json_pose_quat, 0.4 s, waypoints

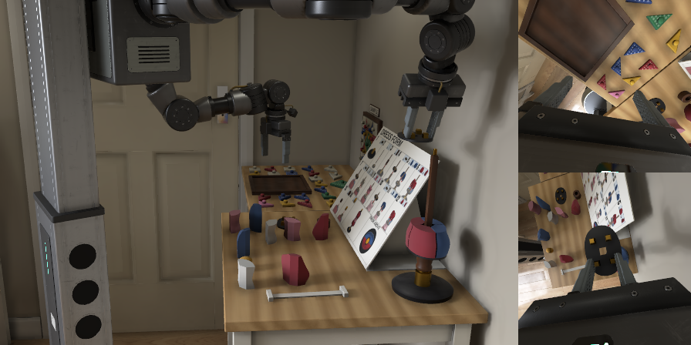R 460 -549 349, 20 38 -90, 88 -47 -1, 37. L 571 134 141, 0 0 -100, 0 -100 0, 110. Base. Camera -397 -1294 556, 52 81 -26, 84 -53 1
{"right": {"position": [0.460, -0.549, 0.349], "rotation": [0.115, -0.838, -0.500, -0.186], "gripper": 0.037}, "left": {"position": [0.571, 0.134, 0.141], "rotation": [0.000, 1.000, 0.000, 0.000], "gripper": 0.110}, "base": [0.000, 0.000, 0.000]}

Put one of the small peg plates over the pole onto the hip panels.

{"right": {"position": [0.476, -0.570, 0.348], "rotation": [0.109, -0.840, -0.498, -0.185], "gripper": 0.027}, "left": {"position": [0.570, 0.134, 0.141]}}
